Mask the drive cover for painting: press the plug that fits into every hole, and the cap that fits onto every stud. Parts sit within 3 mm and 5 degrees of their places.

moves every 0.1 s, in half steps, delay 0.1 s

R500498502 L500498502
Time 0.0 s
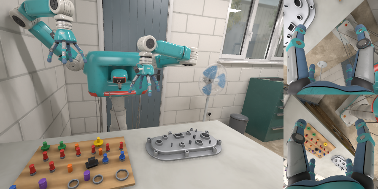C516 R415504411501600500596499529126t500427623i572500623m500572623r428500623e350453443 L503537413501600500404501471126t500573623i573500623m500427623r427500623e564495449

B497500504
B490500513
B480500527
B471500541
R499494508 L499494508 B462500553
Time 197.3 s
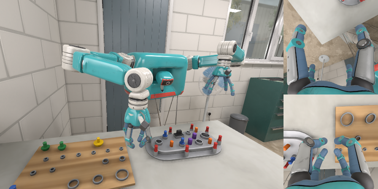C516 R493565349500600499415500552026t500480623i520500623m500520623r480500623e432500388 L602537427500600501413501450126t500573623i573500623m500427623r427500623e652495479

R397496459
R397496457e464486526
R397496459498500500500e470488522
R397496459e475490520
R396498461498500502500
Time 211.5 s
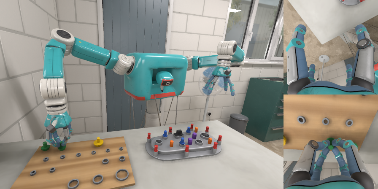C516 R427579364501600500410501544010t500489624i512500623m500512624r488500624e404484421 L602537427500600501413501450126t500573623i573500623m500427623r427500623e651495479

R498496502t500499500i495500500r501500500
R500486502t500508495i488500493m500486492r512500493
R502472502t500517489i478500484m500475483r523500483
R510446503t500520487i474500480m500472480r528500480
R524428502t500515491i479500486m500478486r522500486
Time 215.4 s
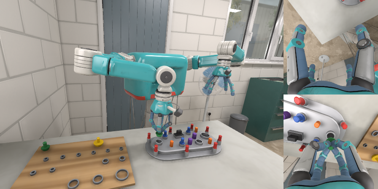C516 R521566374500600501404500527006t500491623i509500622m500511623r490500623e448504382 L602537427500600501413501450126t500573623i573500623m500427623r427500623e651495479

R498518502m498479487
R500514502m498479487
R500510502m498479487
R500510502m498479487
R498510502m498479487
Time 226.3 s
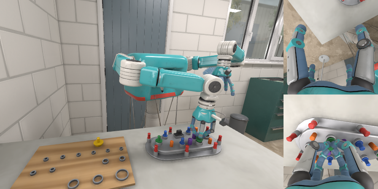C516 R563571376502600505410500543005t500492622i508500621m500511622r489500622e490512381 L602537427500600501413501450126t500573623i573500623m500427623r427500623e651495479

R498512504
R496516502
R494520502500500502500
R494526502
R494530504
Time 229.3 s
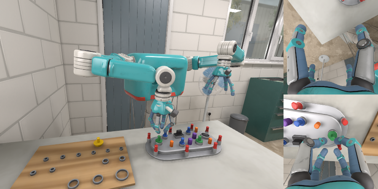C516 R515565375502600503410500543026t500480623i520500623m500519623r481500623e442504384 L602537427500600501413501450126t500573623i573500623m500427623r427500623e651495479

R392498501
R392496501498500500500
R392496501
R392496501
R392498501
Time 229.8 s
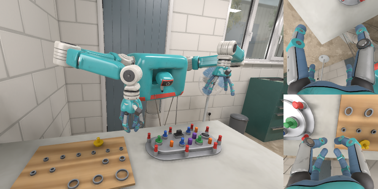C516 R486565374502600502410501543026t500480623i520500623m500519623r481500623e418496399 L602537427500600501413501450126t500573623i573500623m500427623r427500623e651495479

R394502501498500502500
R398504501
R412510500
R430514501
R456516501
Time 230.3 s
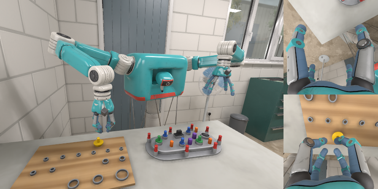C516 R462568374501600501410501543026t500480623i520500623m500519623r481500623e407487415 L602537427500600501413501450126t500573623i573500623m500427623r427500623e651495479

R478516501
hold
hold
R500498502
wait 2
R498506500
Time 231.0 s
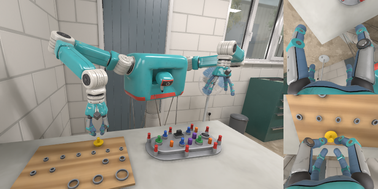C516 R459571374501600501410501544026t500480623i520500623m500519623r481500623e407487416 L602537427500600501413501450126t500573623i573500623m500427623r427500623e651495479

R498516500
R500524502
R500524502t500504500i496500500m500497500r504500500
R498522502t500505500m500496500r505500500
R498518502t500505500i495500500r505500500
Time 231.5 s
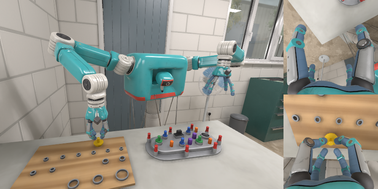C516 R459576374501600501410501544023t500482623i518500623m500518623r482500623e407489414 L602537427500600501413501450126t500573623i573500623m500427623r427500623e651495479

R500512500t500505500i495500500m500496500r506500500
R500504500t500505500i495500500m500496500r506500500
Rt500505500i495500500m500496500r506500500
R500498502t500505500i495500500m500495500r506500499
Rt500505500i497500500m500495500r501500499
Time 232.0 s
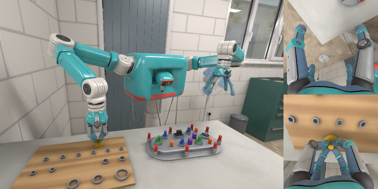C516 R459579374501600501410501544011t500489624i512500624m500513623r489500624e407490413 L602537427500600501413501450126t500573623i573500623m500427623r427500623e651495479

R500496502t500505497i493500496m500494497r508500496
R500486502t500512492i481500488m500482489r520500488
R500472502t500519485i472500478m500473479r530500478
R508448503t500521485i471500477m500471478r531500476
R524430504t500520486
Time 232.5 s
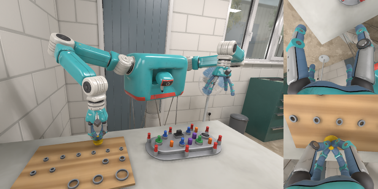C516 R459575374501600501410501544006t500492622i510500622m500511622r491500623e407488415 L602537427500600501413501450126t500573623i573500623m500427623r427500623e651495479

R554432506t500519487i472500479
R580446509500502500500m500472478
R598466511e538520442
R605484513e553526429
R609492513e563538424
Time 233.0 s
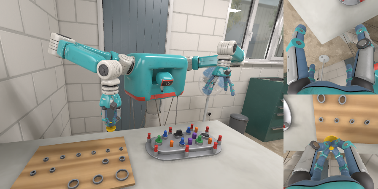C516 R478561376501600500410501544005t500492622i510500622m500511622r491500623e414491404 L602537427501600501413501450126t500573623i573500623m500427623r427500623e651495479

R609498515e569540426
R609500513e583534429
R611498514
R609498513
R607498515502500498500
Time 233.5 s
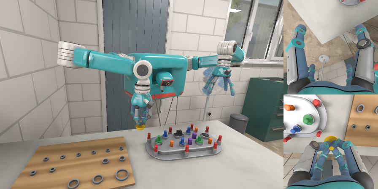C516 R507561380500600501410500544005t500492622i510500622m500511622r491500623e437500386 L602537427501600500413501450126t500573623i573500623m500427623r427500623e651495479

R607498515
R609498515
R609498513
R607498513e609504485
R607498515
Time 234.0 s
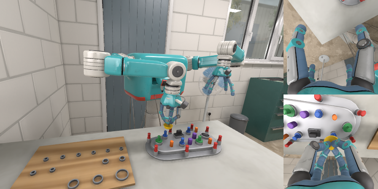C516 R537561384501600502410500544005t500492622i510500622m500511622r491500623e466505379 L602537427501600501413501450126t500573623i573500623m500427623r427500623e651496479

R607496515500502500500
R607496513
R603498513
R589500512
R571502511
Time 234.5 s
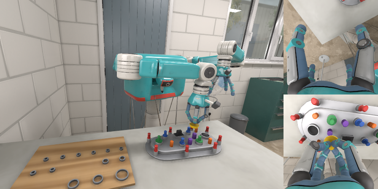C516 R566561388500600502411499545005t500492622i510500622m500511622r491500623e495506382 L602537427501600501413501450126t500573623i573500623m500427623r427500623e651496479

R548506507t500518487i472501479m500471477r530501476
R526506506
R510502503
hold
hold
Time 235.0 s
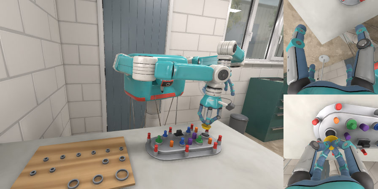C516 R575563390500600502411499545005t500492622i510500622m500511622r491500623e502507385 L602537427500600501413501450126t500573623i573500623m500427623r427500623e651496479

hold
R500508502
R502520502502500500500i472501480r530501477
R502526502504500500500
R500526500
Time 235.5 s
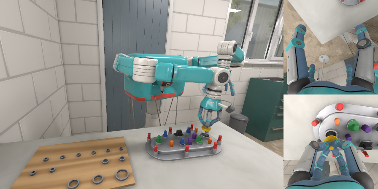C516 R576566390500600504411498545005t500492622i510500622m500511622r491500623e502510385 L602537427500600501413501450126t500573623i573500623m500427623r427500623e651496479

R498522502i472501479r530501476
R498516502
R500512502i472501479r530501476
R500510502t500518488i472501480r530501477
R498510502i472501479m500471476r530501476
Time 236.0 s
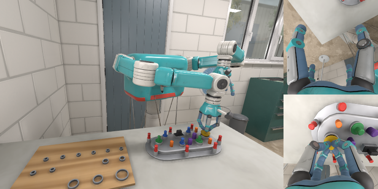C516 R576572390500600504411498545005t500492622i510500622m500511622r491500623e502513386 L602537427500600501413501450126t500573623i573500623m500427623r427500623e651496479

R498510502i472501479r530501476
R498512502i472501479r530501476
R496512502i472501480r530501477
R494518502i472501480m500471477r529501477
R494524502502500502500i472501480r529501477
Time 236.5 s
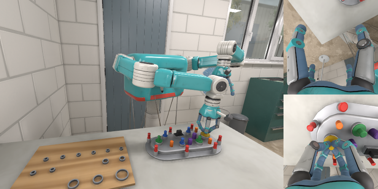C516 R576573390501600504411499545005t500492622i510500622m500511622r491500623e502514385 L602536428501600500413501450126t500573623i573500623m500427623r427500623e651496479

R494530502502500504500t500519486i472500478m500473479
R492536501
hold
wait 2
R492524501t500510495i485500492m500485492r516500491
R494514502t500500501i499500500m500499500r501500500
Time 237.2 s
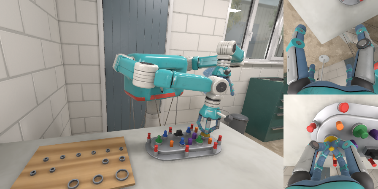C516 R576574390501600504411499545005t500493621i510500621m500511621r491500622e503514386 L602537428500600500413501450126t500573623i573500623m500427623r427500623e651496479

R494506502t500499500i501500500m500501500r499500500
R496500502500500500500t500498499i502500500m500502500r498500500
R498498502t500497499i503500500m500503500r497500500
Rt500491500i508500501m500509501r491500500
R498494502t500489501i510500501m500509501r489500500
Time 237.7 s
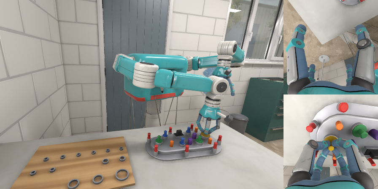C516 R576574390500600504411498545012t500488622i513500622m500514622r488500623e502514386 L602537427500600501413501450126t500573623i573500623m500427623r427500623e651496479

R498492502i507500501m500506501r491500500
R500484502t500496501r496500501
R500476502r499500500
R498462504
R494448506t500495500i505500500m500505500r495500500
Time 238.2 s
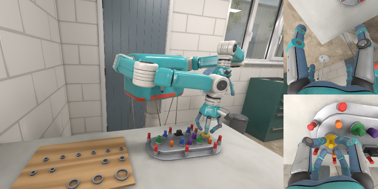C516 R575570390500600504411498545029t500479623i521500623m500521623r479500623e502511385 L602537427500600501413501450126t500573623i573500623m500427623r427500623e651496479

R487434507t500487500i514500500m500513500r487500500
R483426513t500486500i515500500m500515500r485500500
R479422519m500511500
R473424520t500495500r494500500
R471430520
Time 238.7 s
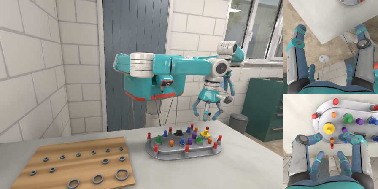C516 R571552393500600504411499545057t500465623i535500623m500535623r465500623e497501384 L602537427500600501413501450126t500573623i573500623m500427623r427500623e651496479

R471442520502500500500
R479458519
R485472513
R492484505
hold
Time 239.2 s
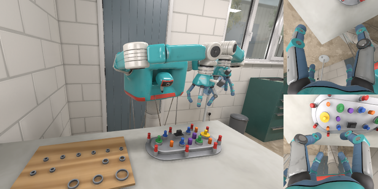C516 R565541396500600504410498544059t500464623i536500623m500536623r464500623e493496383 L602537427500600501413501450126t500573623i573500623m500427623r427500623e651496479

hold
hold
hold
hold
hold
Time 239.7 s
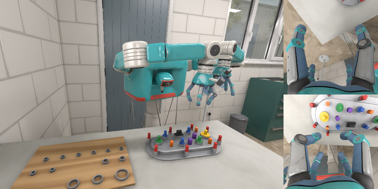C516 R565541396500600505410498545059t500464623i536500623m500536623r464500623e493496383 L602537427500600501413501450126t500573623i573500623m500427623r427500623e651496479

hold
hold
hold
hold
hold
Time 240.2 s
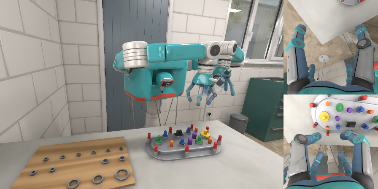C516 R565541396500600505410498545059t500464623i536500623m500536623r464500623e493496383 L602537427500600501413501450126t500573623i573500623m500427623r427500623e651496479

done
